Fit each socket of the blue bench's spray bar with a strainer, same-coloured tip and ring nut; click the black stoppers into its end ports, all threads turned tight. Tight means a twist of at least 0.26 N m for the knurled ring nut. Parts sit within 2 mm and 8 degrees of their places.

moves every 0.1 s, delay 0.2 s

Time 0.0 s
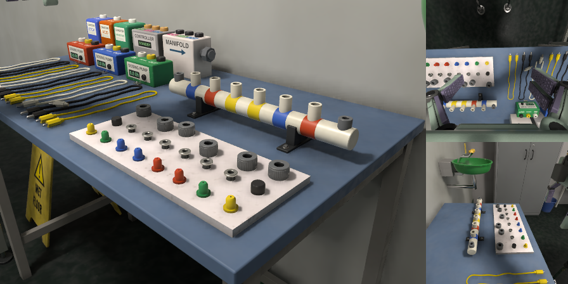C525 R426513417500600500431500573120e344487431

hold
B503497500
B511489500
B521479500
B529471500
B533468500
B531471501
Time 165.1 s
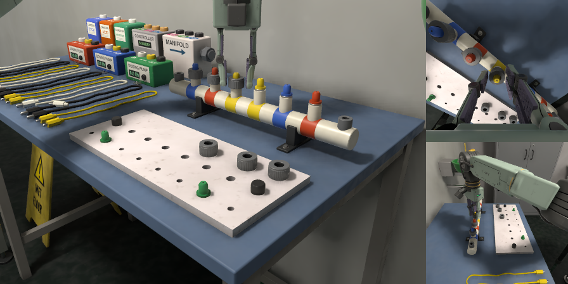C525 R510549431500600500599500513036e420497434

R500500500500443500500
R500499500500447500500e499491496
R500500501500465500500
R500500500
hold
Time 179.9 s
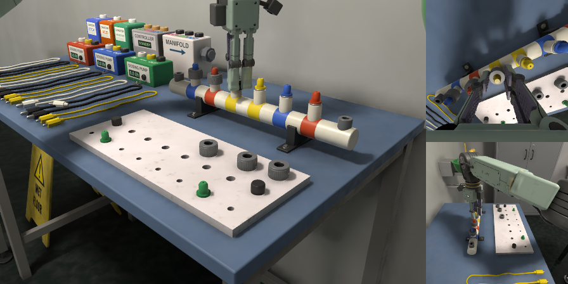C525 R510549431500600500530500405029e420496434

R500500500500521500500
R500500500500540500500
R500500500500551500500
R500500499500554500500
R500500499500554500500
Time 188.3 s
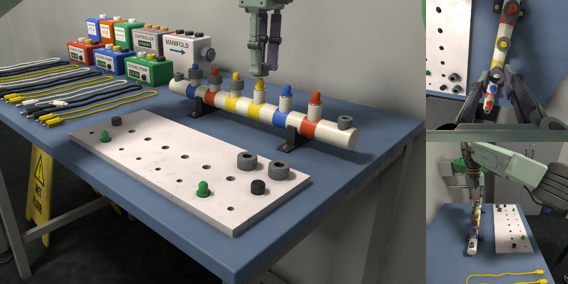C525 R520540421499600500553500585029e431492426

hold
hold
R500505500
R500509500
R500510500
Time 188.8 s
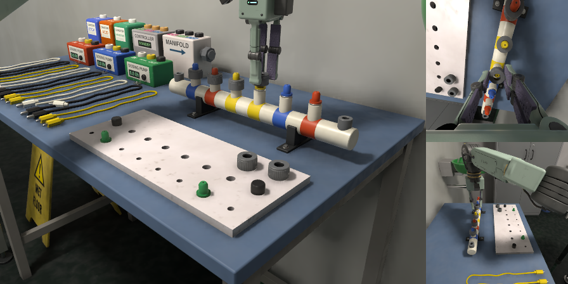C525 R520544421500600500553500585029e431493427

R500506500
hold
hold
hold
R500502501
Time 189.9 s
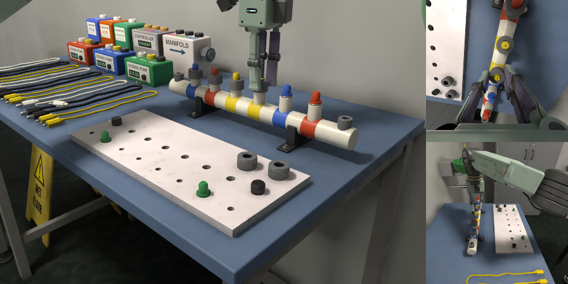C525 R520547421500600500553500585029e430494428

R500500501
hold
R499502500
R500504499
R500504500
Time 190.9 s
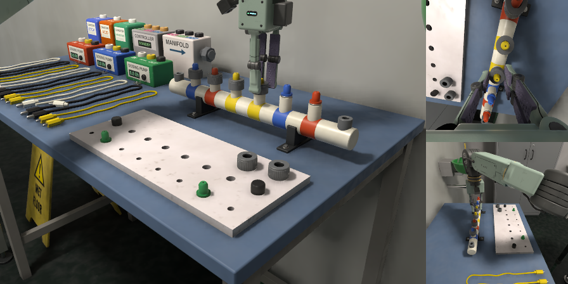C525 R520548421500600500561500579029e430495428

R500502499499556500500
R500502499499556500500
R500502499499558500500
R501502499500557500500
R501502499500557500500
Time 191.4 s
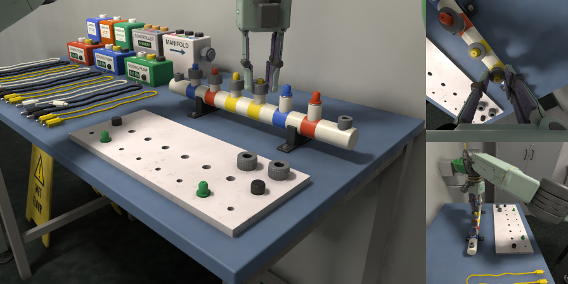C525 R520548421500600500600500493029e431500430

R501502499500557501500
R501502499500557501500
R501502499500558501500
R500502499500556501500
R500502499500557500500
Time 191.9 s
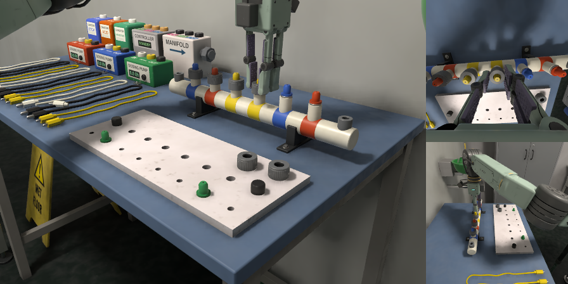C525 R520548421500600500557500418029e431503431

R501502499500557500500
R501502499500557501500
R501502499500557500500
R500502499500557500500e500499500
R500502499500557500500
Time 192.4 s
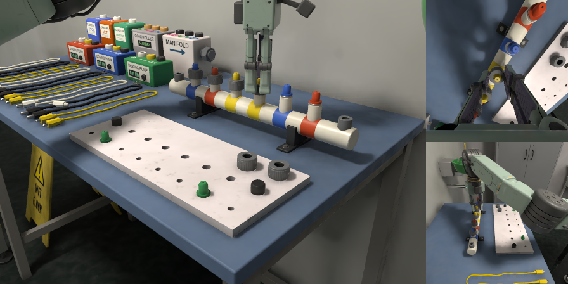C525 R520548421500600500462500407029e432507432

R500502499500557500500
R500502499500557500500
R500502499500557500500
R500502499500557500500e500495499
R500502499500558500500
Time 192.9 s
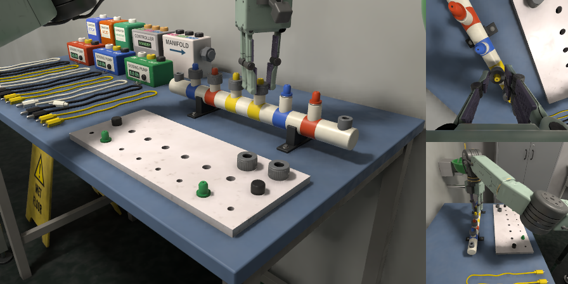C525 R520548421500600500402500482029e433508432

R500502499500558500500
R500502499500557500500
R500502499500557500500
R500502499500557500500
R500502499500553500510
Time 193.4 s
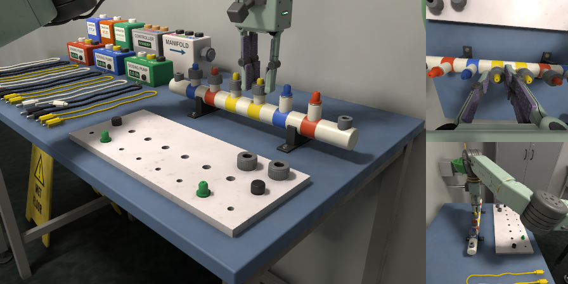C525 R520548421500600500439500579029e433509432

R500502499500535500507
R500502500500514500500
R500500501
hold
hold
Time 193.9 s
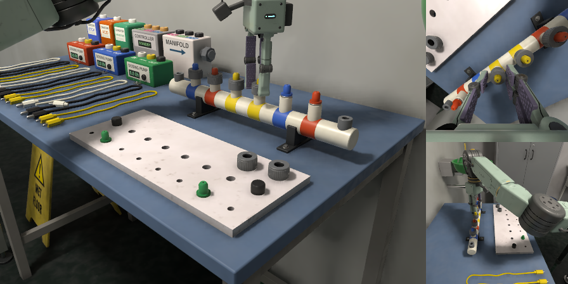C525 R520549421500600500486500599036e433511433

R500500500500496500500
R500500500500478500500
R500500500500457500500
R500500500500445500500
R500500500500443500500
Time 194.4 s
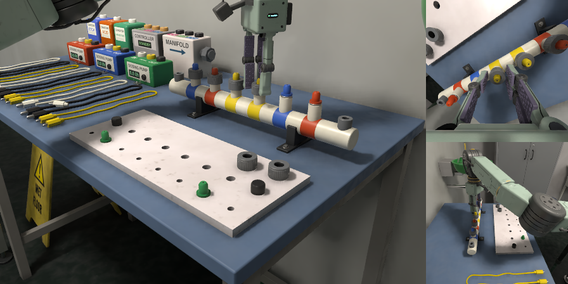C525 R520549421500600500457500591036e433510432

R500500500500442500500
R500500500500443500500
R500500500500443499500
R500500500500442499500
R500500500500443500500
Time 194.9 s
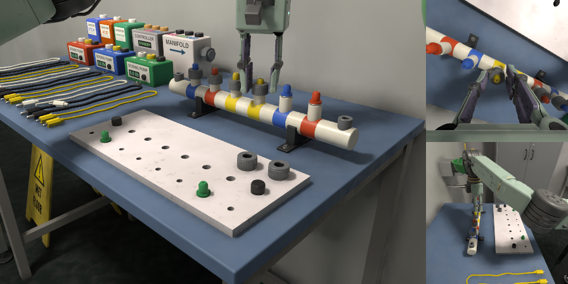C525 R520549421500600500401500512036e432506432

R500500500500444500500
R500500500500443500500
R500500500500443500500
R500499500500443500500
R500500500500443500500
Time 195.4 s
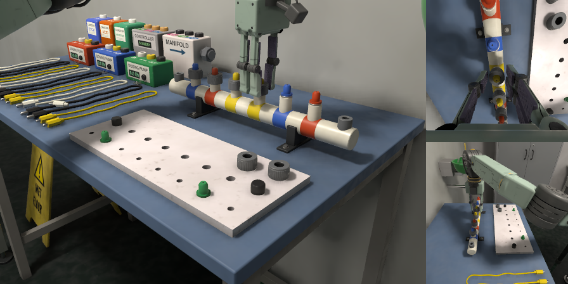C525 R520549421500600500429500429036e432503431

R500500500500442499500
R500500500500443500500
R500500500500443500500
R500500500500443500500e499494498
R500500500500443500500e499499500
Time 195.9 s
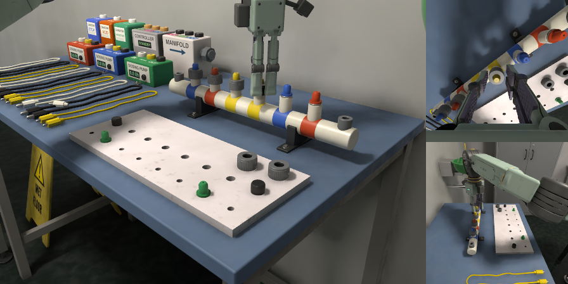C525 R520549421500600500523500403036e431498430

R500500500500443500500
R500500500500443500500e500500500
R500500500500442500500e500502501
R500500500500443500500
R500500501500444500500e500500500
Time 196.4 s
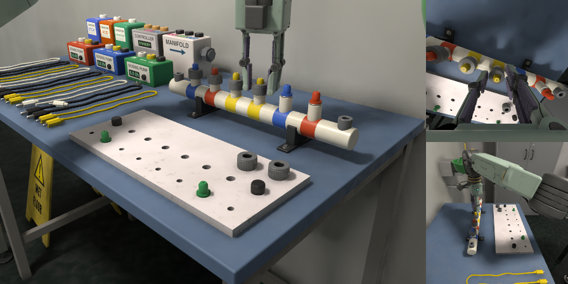C525 R520549421500600500595500468036e430496429

R500500500500444500500e500503501
R500500500500444500500
R500500500500443500500
R500500500500446500500
R500500500500466500500
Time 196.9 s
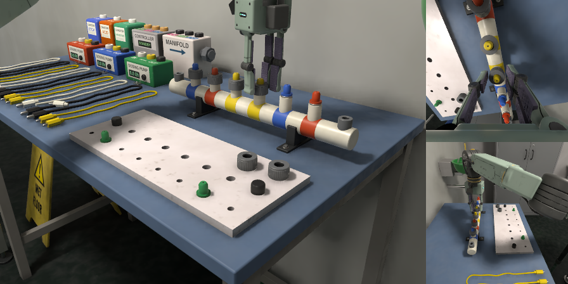C525 R520549421500600500578500563036e430496429

R500500500500485500500
hold
R500500500500500500488
hold
R500500500
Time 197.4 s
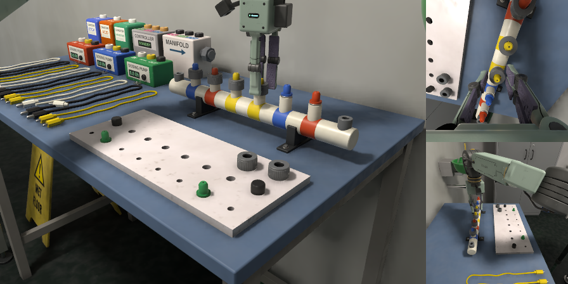C525 R520549421500600500546500589036e430493428

hold
hold
hold
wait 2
R500500500500523500500
R500500500500545500500
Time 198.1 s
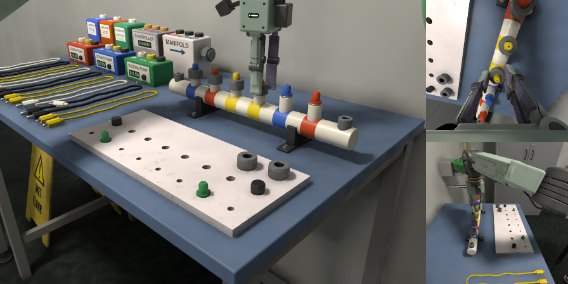C525 R520549421500600500546500589029e430493428

R500500500500556500500
R500500500500557500500
R500500500500558500500
R500500500500558500500
R500500500500557500500
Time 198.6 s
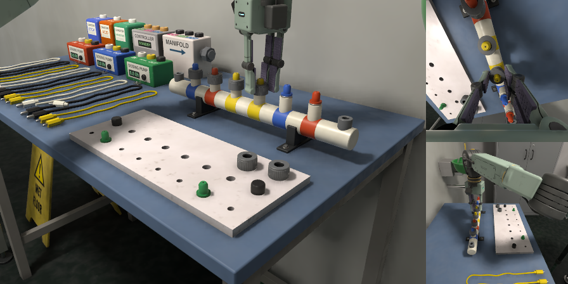C525 R520549421500600500596500528029e430498430

R500500500500557500500
R501500500500557500500
R501500500500557500500
R501500500500558500500
R501500500500558500500
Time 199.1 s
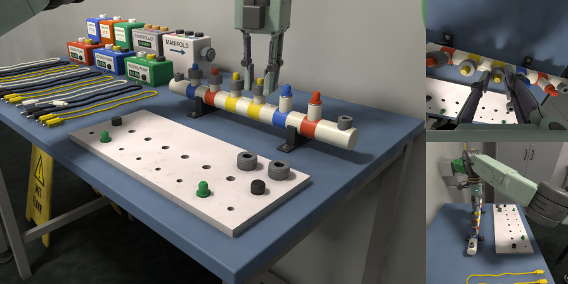C525 R520549421500600500575500434029e431503431

R501500500500558500500
R501500499500557500500
R501500499500557500500
R501500499500557500500e503509501
R501500499500557500500
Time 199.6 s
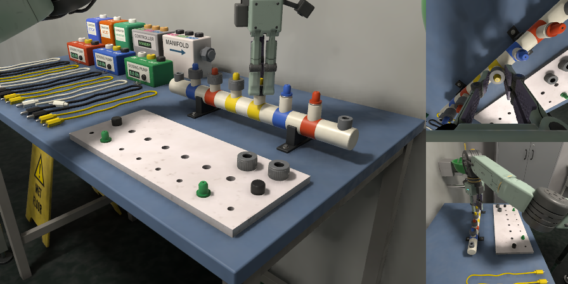C525 R520549421500600500493500400029e432506432

R500500499500557500500e500499500
R500500499500557500500
R500500499500558500500
R500500499500558500500
R500500499500558500500
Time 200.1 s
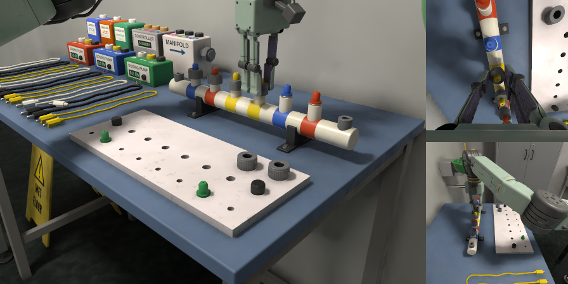C525 R520549421500600500408500461029e433508432

R500500499500557500500e498493499
R500500499500556500500
R500500499500557500500
R499500499500557500500
R499500499500558500500
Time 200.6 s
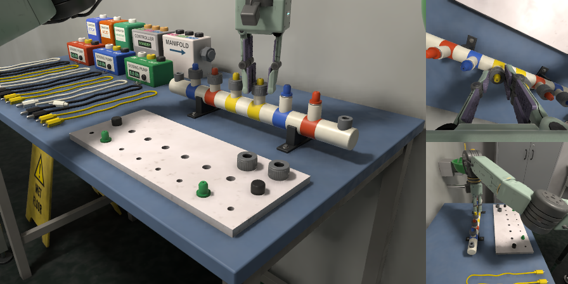C525 R520549421500600500418500557029e433508432

R499500500500554500510
R499500500500535501507
R500500500500514501500
hold
R500500500
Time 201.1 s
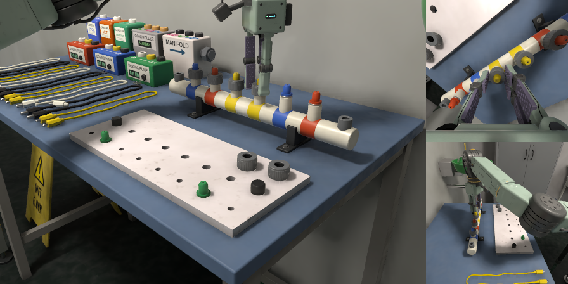C525 R520549421500600500484500599033e433510433

hold
R500500500500496500500
R500500500500477500500
R500500500500457500500
R500500500500445499500
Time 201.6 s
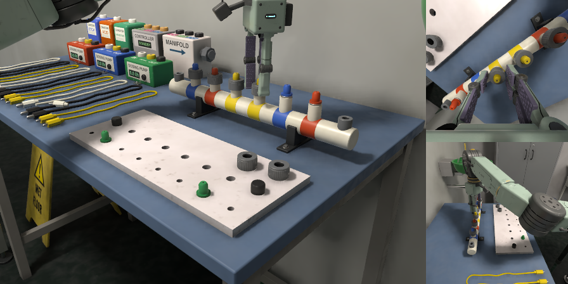C525 R520549421500600500475500597036e433510432

R500500500500444499500
R500500500500442500500
R500500500500442500500
R500500500500444500500
R500500500500444500500
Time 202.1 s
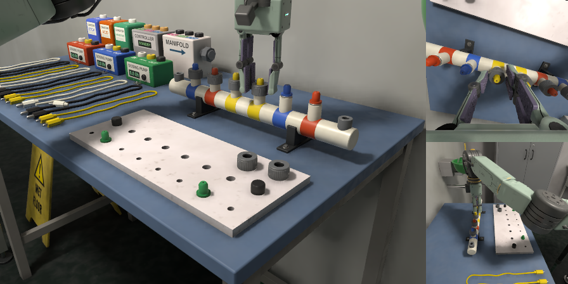C525 R520549421500600500405500531036e432507432

R500500500500443500500
R500500500500442500500
R500500500500442500500
R500500500500443499500e497488497
R500500500500443499500
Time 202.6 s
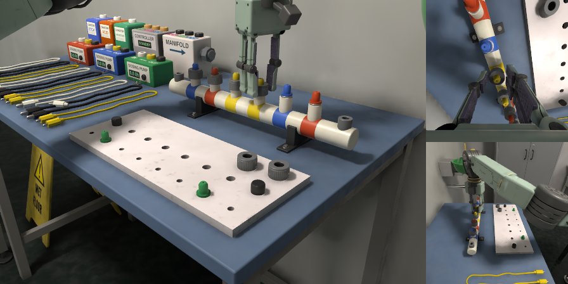C525 R520549421500600500417500445036e432504431

R500500500500442500500
R500499500500444500500
R500500500500443500500
R499500500500443500500e499496499
R500500501500443500500e500500500
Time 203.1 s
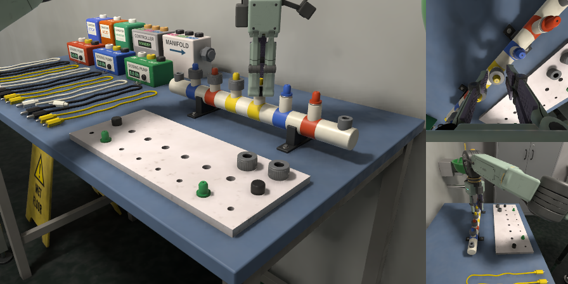C525 R520549421500600500502500400036e431498430

R500500500500443500500
R500500500500443500500e500500500
R500500500500442500500e501503501
R500500500500444500500
R500500500500442500500e499500500
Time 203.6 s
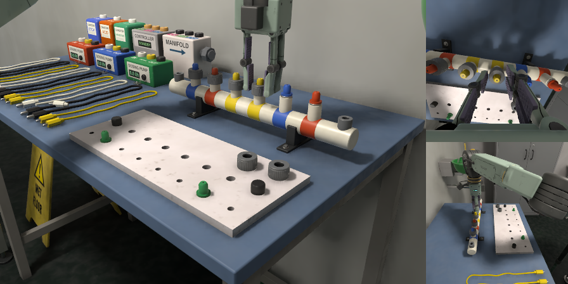C525 R520549421500600500586500449036e430496429

R500499499500443500500e500502501
R500501500500444500500
R500500501500443500500
R500500500500443500500
R500500500500447500500
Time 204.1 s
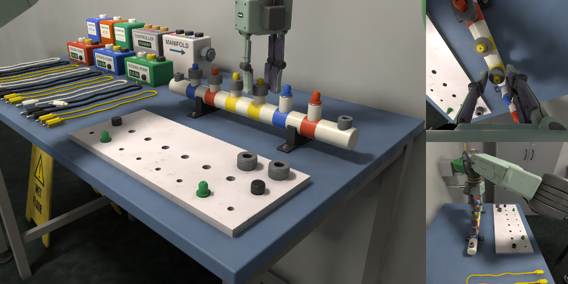C525 R520549421500600500589500546036e430496429

R500500500500466500500
R500500500500486500500
hold
R500500500500500500488
hold
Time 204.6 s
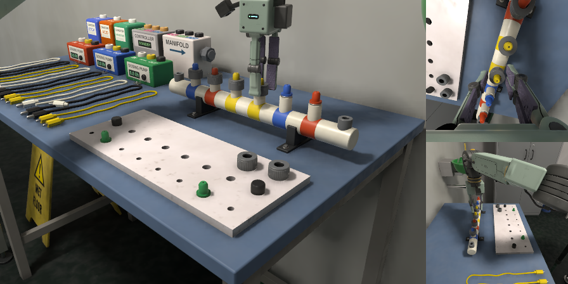C525 R520549421500600500547500588036e430492427

hold
hold
hold
hold
hold
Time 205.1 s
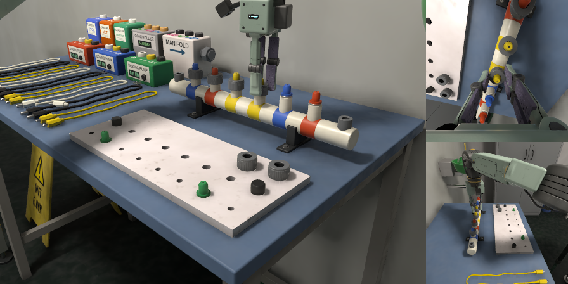C525 R520549421500600500547500588029e430492427

hold
R500500500500522500500
R500500500500545500500
R500500500500556500500
R500500500500557500500
R500500500500556500500
R500500500500557500500
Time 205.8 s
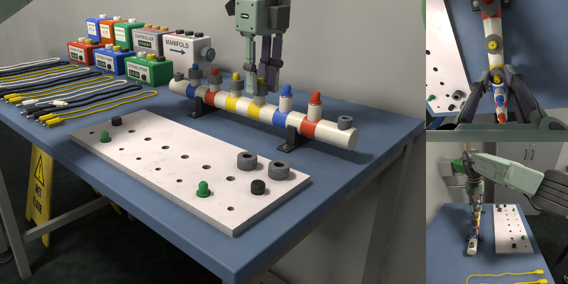C525 R520549421500600500588500547029e430496429

R500500500500557500500
R500500500500558500500
R500500500500559500500
R501500500500557500500e503513503
R501500500500556500500
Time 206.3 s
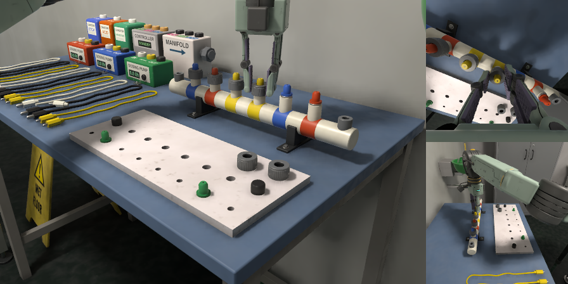C525 R520549421500600500591500459029e431500431

R501500499500557500500
R500500499500558500500
R500500499500557500500
R500500499500557500500
R500500499500557500500
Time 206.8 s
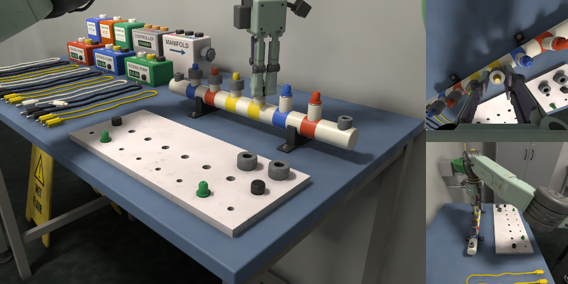C525 R520549421500600500514500401029e432505432

R500500499500557500500
R500500499500557500500
R500500499500558500500e501496499
R500500499500558500500
R500500499500558500500
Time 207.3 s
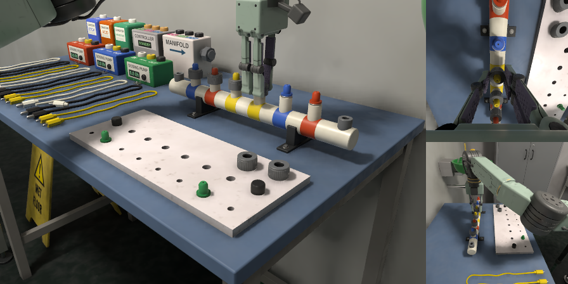C525 R520549421500600500418500443029e432508432

R500500499500558500500
R500500499500557500500
R500500499500557500500e499494499
R500500499500557500500
R500500500500556500500
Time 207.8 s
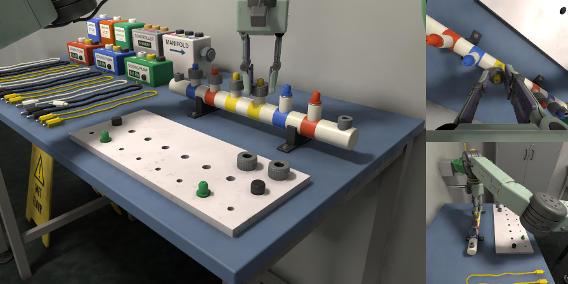C525 R520549421500600500408500540029e433509432

R500500500500558500500
R500500500500553500510
R500500500500536500507
hold
hold
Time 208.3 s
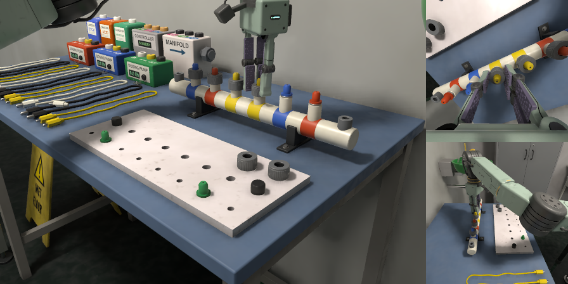C525 R520549421500600500480500598032e433510433

R500500500500500500500
hold
R500500500500496500500
R500500500500477500500
R500500500500457500500
R500500500500446500500
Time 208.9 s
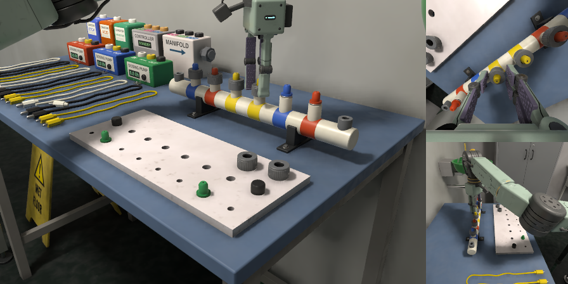C525 R520549421500600500484500599036e433510433

R500500500500443500500
R499500500500442500500
R500499500500443500500
R500500500500444500500
R500500500500444500500e498488497
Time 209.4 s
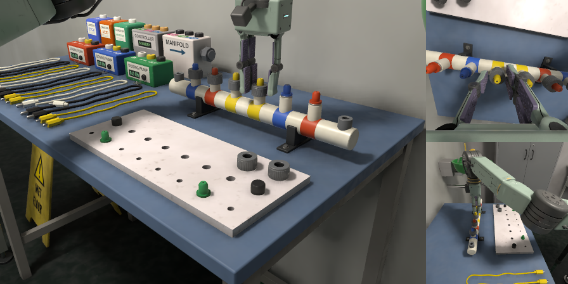C525 R520549421500600500414500550036e432507432

R500500500500444500500
R500499500500443500500
R500500500500443500500
R500500500500443500500
R499500500500444500500
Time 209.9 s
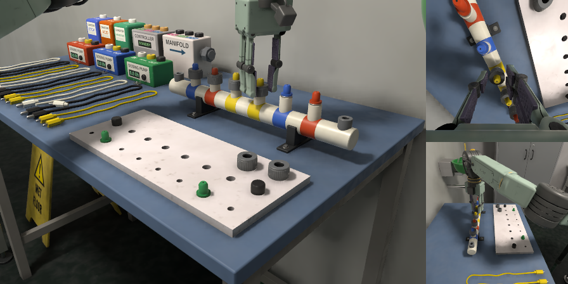C525 R520549421500600500411500455036e431502431

R500500500500442500500
R500500501500442500500
R500500500500447500500e499494498
R500500500500465500500
hold
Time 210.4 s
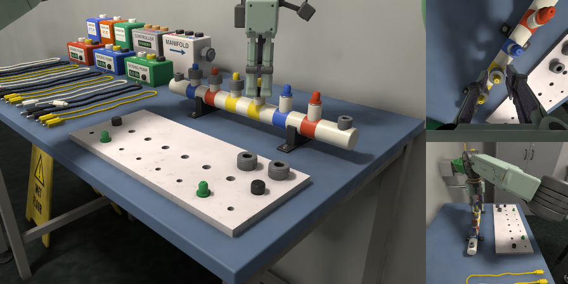C525 R520549421500600500501500400036e430497429

hold
R500500500500500500479
hold
hold
hold
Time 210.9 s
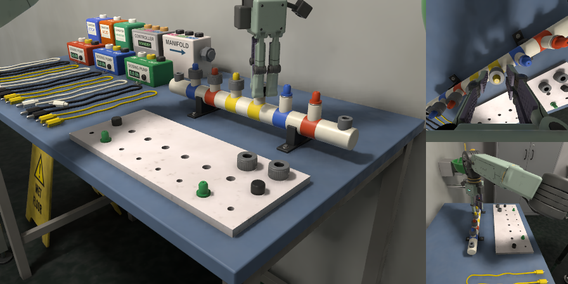C525 R520549421500600500522500402036e430496429

hold
hold
R500499499500504500500
R500500499500521500500
R500500499500540500500
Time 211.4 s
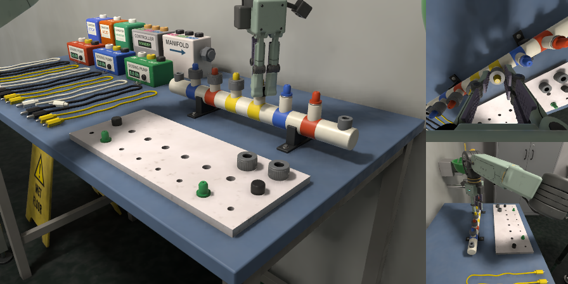C525 R520549421500600500522500402029e430496429

R500500499500551500500
R500500499500554500500
R500500499500553500500
R500500499500553500500
R500500499500554500500
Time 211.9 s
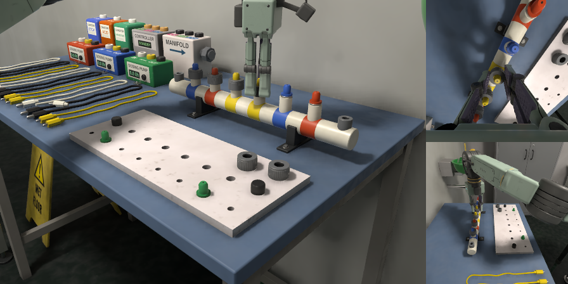C525 R520549421500600500458500409029e431500430

R500500499500554500500
R500500499500553500500
R500500500500554500500
R500500500500553500500
R500500500500549500500
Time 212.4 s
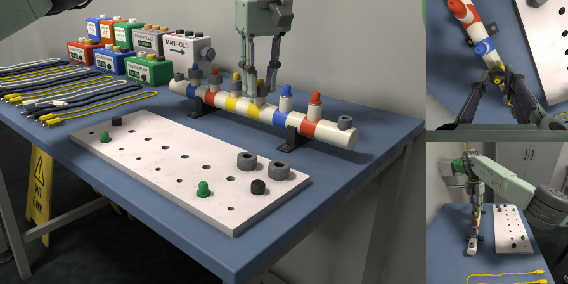C525 R520549421500600500401500488029e432505432

R500500500500543500500
R500500500500534500500
R500500500500520500500
R500500500500509500500
hold
